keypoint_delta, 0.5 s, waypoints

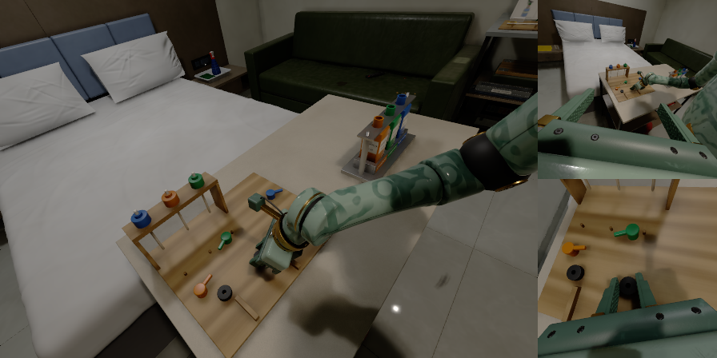R -80 481 286, -56 81 18, 32 1 95, 29. L -18 84 -228, -25 35 90, 97 6 25, 110. Base. Camera 509, -8 67 74, 99 12 0

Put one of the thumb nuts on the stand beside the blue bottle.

R511432518513503530495502476 L500499500500501500500501501 B500500500
